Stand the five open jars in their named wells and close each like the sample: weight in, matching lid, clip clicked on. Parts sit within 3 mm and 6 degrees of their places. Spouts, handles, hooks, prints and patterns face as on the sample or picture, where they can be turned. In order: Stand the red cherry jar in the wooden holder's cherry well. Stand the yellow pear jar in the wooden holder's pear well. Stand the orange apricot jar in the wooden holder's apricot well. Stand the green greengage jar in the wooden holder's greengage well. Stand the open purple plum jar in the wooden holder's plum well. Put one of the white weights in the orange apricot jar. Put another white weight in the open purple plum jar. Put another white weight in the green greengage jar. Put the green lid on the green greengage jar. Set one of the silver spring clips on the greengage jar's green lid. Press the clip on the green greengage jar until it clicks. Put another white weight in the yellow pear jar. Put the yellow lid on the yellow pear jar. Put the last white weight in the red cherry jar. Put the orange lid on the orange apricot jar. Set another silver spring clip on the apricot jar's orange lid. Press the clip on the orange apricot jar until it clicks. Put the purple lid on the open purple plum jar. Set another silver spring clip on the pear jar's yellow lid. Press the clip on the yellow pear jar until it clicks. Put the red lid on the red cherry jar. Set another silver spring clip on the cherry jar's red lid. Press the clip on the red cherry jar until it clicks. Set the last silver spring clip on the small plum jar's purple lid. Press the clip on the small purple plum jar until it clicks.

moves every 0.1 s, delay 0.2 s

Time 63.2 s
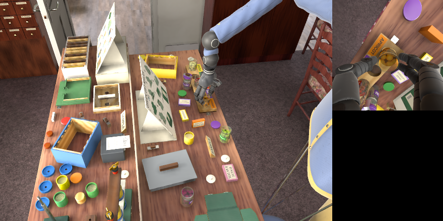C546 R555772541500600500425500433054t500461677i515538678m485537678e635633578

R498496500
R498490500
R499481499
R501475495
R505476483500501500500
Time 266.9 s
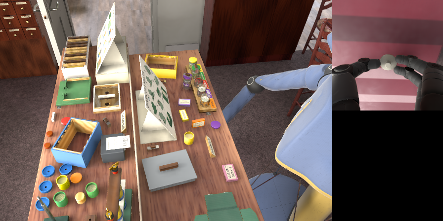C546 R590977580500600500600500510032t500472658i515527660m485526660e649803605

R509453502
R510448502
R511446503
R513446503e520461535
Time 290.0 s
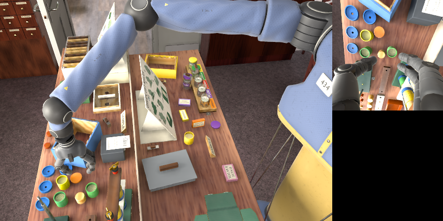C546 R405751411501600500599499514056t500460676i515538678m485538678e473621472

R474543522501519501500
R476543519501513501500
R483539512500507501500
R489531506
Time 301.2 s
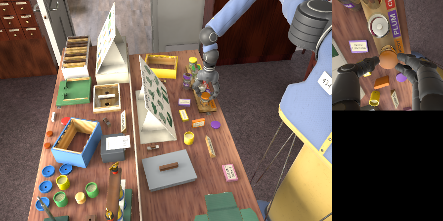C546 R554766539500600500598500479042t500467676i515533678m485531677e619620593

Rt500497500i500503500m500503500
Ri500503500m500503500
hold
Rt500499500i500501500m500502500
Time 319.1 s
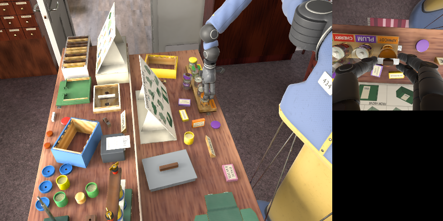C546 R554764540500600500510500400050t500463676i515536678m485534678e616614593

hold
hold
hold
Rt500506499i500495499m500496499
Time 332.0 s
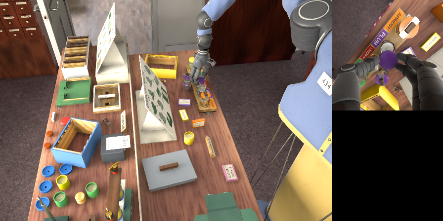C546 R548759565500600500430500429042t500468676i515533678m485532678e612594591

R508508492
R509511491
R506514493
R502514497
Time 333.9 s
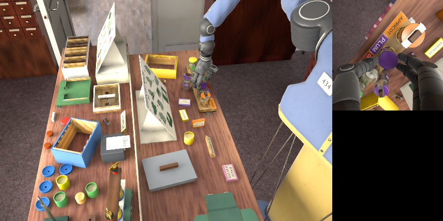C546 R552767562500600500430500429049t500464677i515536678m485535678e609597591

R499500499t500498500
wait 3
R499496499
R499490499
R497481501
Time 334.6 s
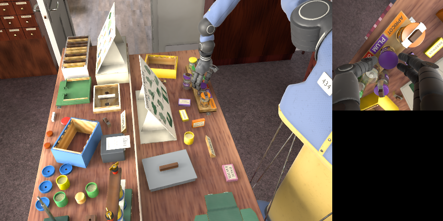C546 R552767562500600500430500429053t500461677i515537678m485537678e609597591

R492477504t500496500i500504500m500504500
R481479514499502499500t500495500i500505500m500505500e523488498
R469485524499504499500e514495499
R461493531499508498500e506501501
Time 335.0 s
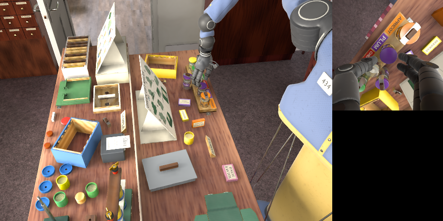C546 R550758564500600500430500429057t500460676i515539678m485539678e613593591

R457498534499512498500e497505501
R455501535499514498500t500499500m500501500e492508501
R456503534499514499500e491510501
R456507532499515499500
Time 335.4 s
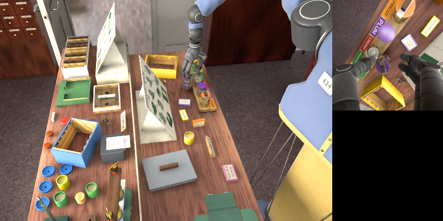C546 R534755577502600497421500439063t500457676i515542678m485542678e605598591

R456512530499515499500
R455519526499515499500
R455523521499515500500
R455527511500513500500
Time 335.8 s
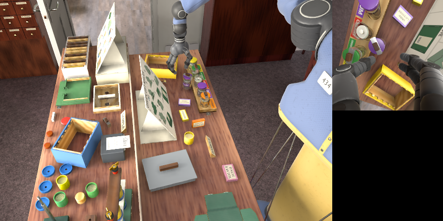C546 R515759592503600493409500458063t500456676i515542678m485542678e590605591

R457528503500510500500
R466526495500506500500
R478522492
R489517492
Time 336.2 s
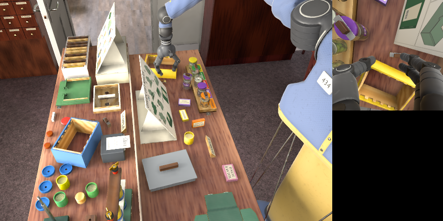C546 R497770596503600491403500474063t500456676i515542678m485542678e571614587

R496512495
R499507497
R499503499
hold
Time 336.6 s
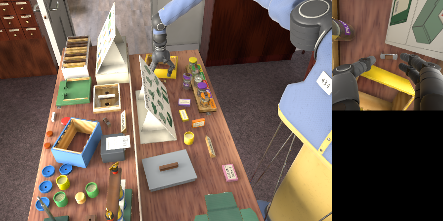C546 R493776594503600491403500475063t500456676i515542678m485542678e566616585

hold
hold
R499506499
R498513499
R498520498
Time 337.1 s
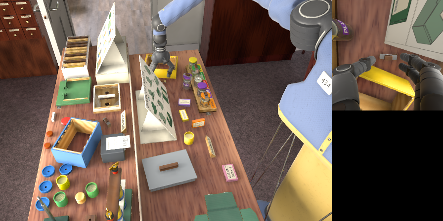C546 R493777594502600491403500475063t500456676i515542678m485542678e566617585

R498522498
R499518499
R500512499
R499505499
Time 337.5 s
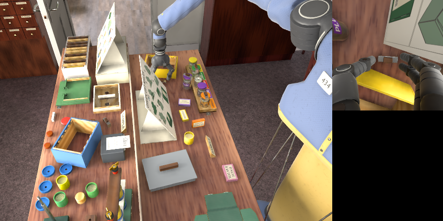C546 R493785594503600491403500475063t500456676i515542678m485542678e560620583

hold
hold
Rt500505500i500495500m500495500
hold
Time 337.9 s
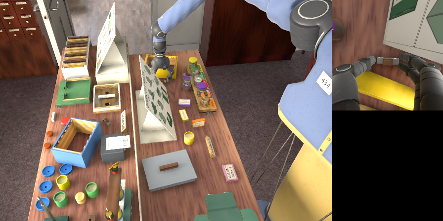C546 R493786594503600491403500475063t500456676i515542678m485542678e560620583

Rt500505500i500495500m500495500
Rt500505500i500495500m500495500
Rt500505500i500495500m500495500
Rt500499500i500501500m500499500
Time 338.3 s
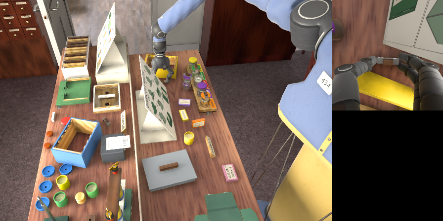C546 R492786594503600491403500475054t500461677i515538678m485538678e559620583

Rt500504499i500497499m500497499
Rt500509498i500493499m500494499
Rt500513497i500490498m500492498
Rm500492498
Rt500512497i500490498m500491498
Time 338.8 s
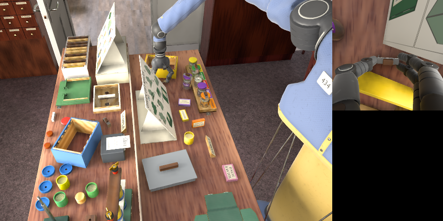C546 R492786594502600491403500475051t500463676i515537678m485535678e560620583

Ri500489498
hold
Rm500494499
Ri500488498m500498500
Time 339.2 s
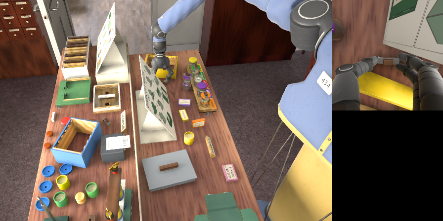C546 R492786594502600491403500475048t500463676i515537678m485532677e560620583

R500498499t500511498i500487497m500501501
R500494499
R501485500e524492509
R502475501
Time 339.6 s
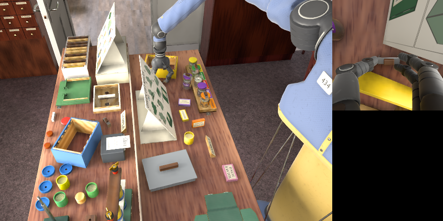C546 R493786594502600491403500475046t500465676i515538678m485529677e561619583

R508468504500496500500
R516464510500488500500
R521467514500480499500
R522474515500474499500
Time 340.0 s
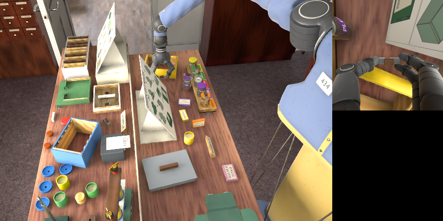C546 R495774596502600492404500470046t500465676i515538678m485530677e572614587

R522481514500471499500e529483507
R522485515499470499500i500485497e527484506
R523488516499470499500e526483505
R524489516500470499500e525481504
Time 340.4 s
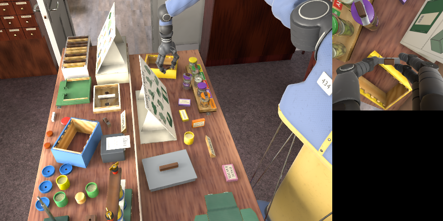C546 R505764602505600493422500437046t500465676i515538678m485530677e580608589

R525489516500470499500e526482504
R526490517500470499500
R525491517500470500500
R524491516500470500500
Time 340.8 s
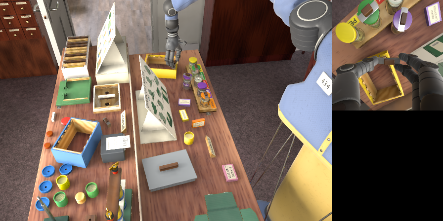C546 R516759610508600496457500410046t500465676i515538678m485530677e587602590

R526490518500472500500
R530490520500474499500
R530494519500481499500e525480500
R525501516500490500500e522489501
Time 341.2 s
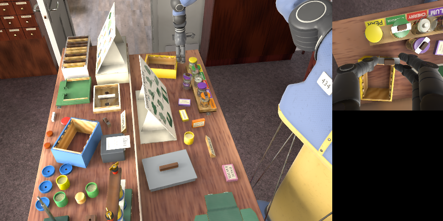C546 R528755618509600500498500400046t500465676i515538678m485530677e593594590

R517506512e515495501
R509508506e510498501
R503506501e508500501
R500503499e508499501
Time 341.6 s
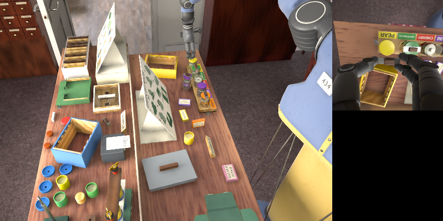C546 R538755624509600501512500401046t500465676i515538678m485530677e597592590

Re508499501
hold
hold
hold
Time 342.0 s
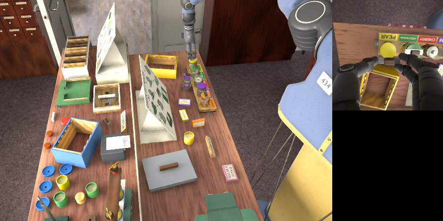C546 R538757625509600501512500401046t500465676i515538678m485530677e597592590

R502501500
R507504501500502500500
R510509502500504500500
R511513502500505500500
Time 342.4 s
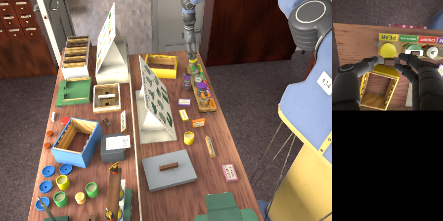C546 R540757625509600501511500401046t500465676i515538678m485530677e597592590

R508515501
R502515499
R499512498
R498507499
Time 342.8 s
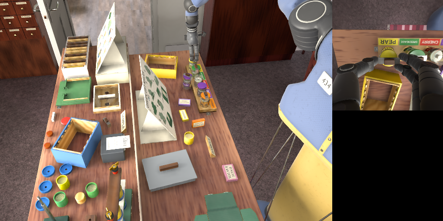C546 R543763626509600500506499400046t500465676i515538678m485530677e596594590

R499503499
hold
hold
hold
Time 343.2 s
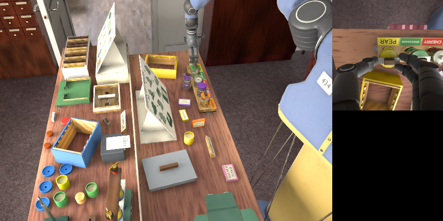C546 R543765626509600500506499400047t500465676i515538678m485530677e595595590

hold
R499500499t500507498i500488497
Rt500502499i500496499
Rt500499500i500501500m500501500
Rt500498500i500502500m500503500
Rt500497500i500503500m500504500
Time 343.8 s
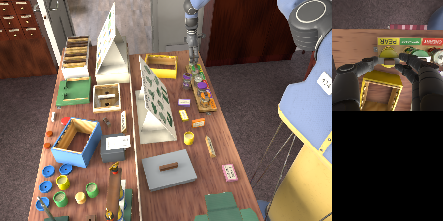C546 R543765626509600500506499400048t500464676i515539678m485530678e595595590

Rt500496500i500504500m500505500
Rt500495500i500505500m500509500
Ri500501500
Ri500499500
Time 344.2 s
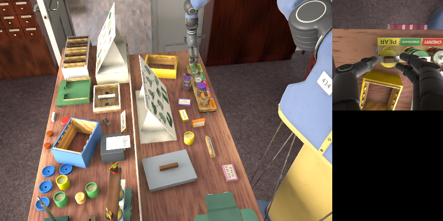C546 R543765626509600500506500400056t500460676i515542678m485535678e595595590

hold
hold
hold
R499495498
R499490498
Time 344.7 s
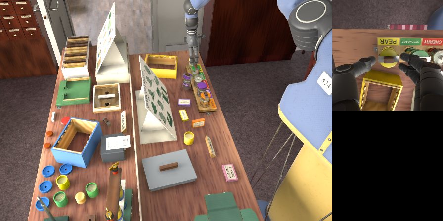C546 R543765626509600500506500400062t500457676i515543678m485541678e595595590

R499486499500500501500
R500485498500500503500t500504501i500495500m500496501e525491501
R500488495500500504500t500511501i500488500m500489501
R502492492500500504500t500512500i500487499m500488500
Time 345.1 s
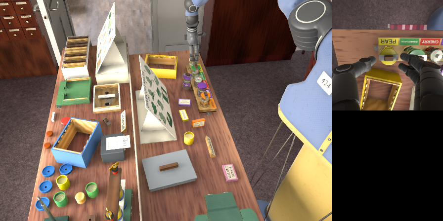C546 R543760626507600500506500400061t500458676i515542678m485541678e600592590

R501496489500500504500t500502499i500497499m500498499
R502499487500500504500t500506499i500495499m500495499
R502501486t500502500i500499500m500499500
R502501487t500507499i500495499m500495499
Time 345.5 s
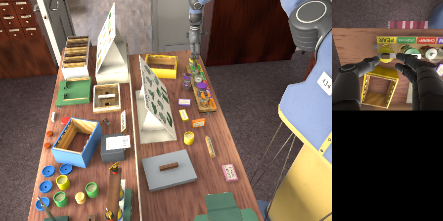C546 R544757622501600501507501400043t500467676i515532678m485532678e606589590

R501501490t500509498i500493499m500493499
R500502493t500501500i500500501m500499500
R500504496t500496501i500501501m500501501
R499506497
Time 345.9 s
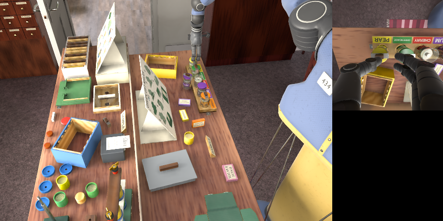C546 R545758619500600501506501400028t500475675i515527677m485526677e608588590

R499508498t500497501
R499510499
R500511499
R500514498
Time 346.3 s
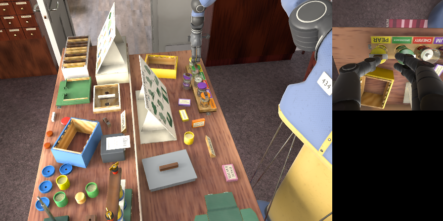C546 R545760618500600501506501400034t500472676i515528678m485528678e606589590

R499515498t500497502
R499515498
R499510497t500496503e507504501
R500505497t500495504e512502501
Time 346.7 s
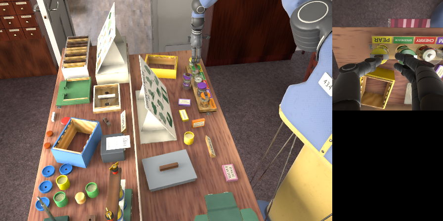C546 R545760619499600504506504400033t500473674i515528678m485528678e606590590

R500499497t500494504
R500494497
R499494497t500494502
Rt500499500
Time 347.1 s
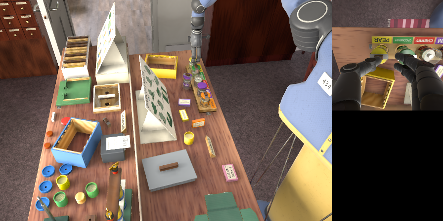C546 R545759619500600502507502400037t500469678i515528678m485528678e607589590

Rt500502499
hold
R499500499t500502499
R499496499
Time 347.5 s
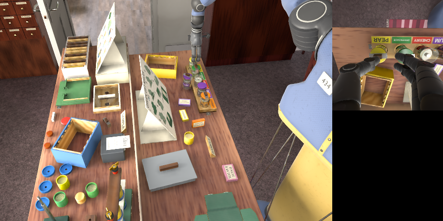C546 R545758618500600501506501400037t500469677i515528678m485528678e608589590

R497491499
R489483498
R478478497t500496500i500504500m500504500
R464478497500501500500t500488500i500512500m500512500
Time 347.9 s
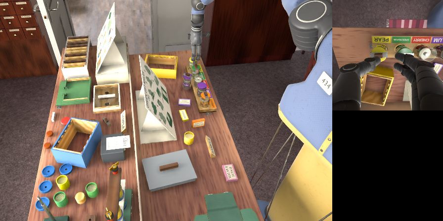C546 R543754618500600500506500400036t500470677i515528678m485528678e609587590

R453482497500502500500t500488500i500512500m500512500e490507501
R447486496500503499500i500509500m500509500e485511501
R446487497500504500500e483512501
R446487497500505500500
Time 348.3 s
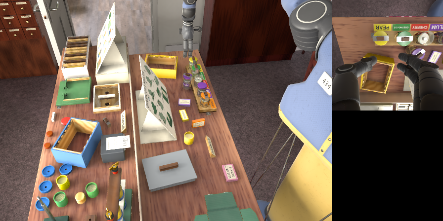C546 R526746618500600500504500400059t500458677i515540678m485540678e601589590

R448487497501505500500
R447487495501505500500
R447487495501506500500
R447487494500506500500e477515497
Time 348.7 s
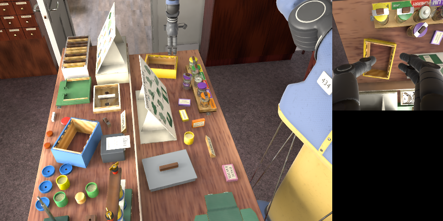C546 R504740617500600500497500400061t500457677i515541678m485541678e588595589

R447487492500505500500e479517497
R448487489501505500500
R449487485501506500500
R450488480501506500500
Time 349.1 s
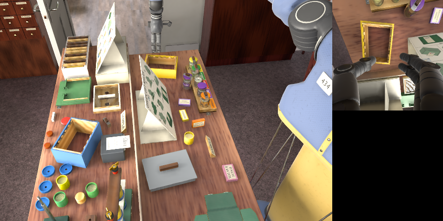C546 R482734615500600499489499401061t500457677i515541678m485541678e573605587

R451488476501505500500
R455491472501505500500
R457497467501506500500
R461509465501506500500
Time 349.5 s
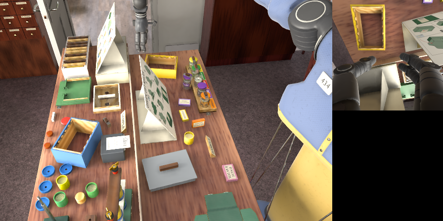C546 R462729606500600500481500402061t500457677i515541678m485541678e559613582

R466521464500505500500
R471529464500504500500
R475533464501504500500
R480531467
